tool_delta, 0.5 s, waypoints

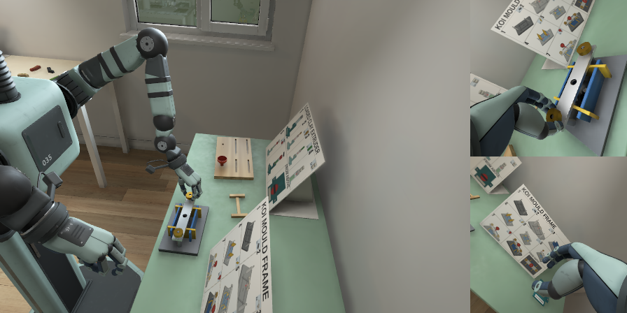R -205 463 284, 1 100 0, 99 -1 -11, 34, tips 12 16 104, 20 63 105, 5 63 105, -8 34 55. L -117 704 704, 0 100 1, -88 -1 48, 22, tips 12 -22 105, 18 -56 107, 4 -57 107, -8 -34 56. Base. Camera 792, 3 60 80, 100 -6 0

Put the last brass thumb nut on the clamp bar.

R500500500500500500501t499500500i500500500m500500500r500500500 L498502501501500620486t499489497i499503499m500506498r500500499 B500500500
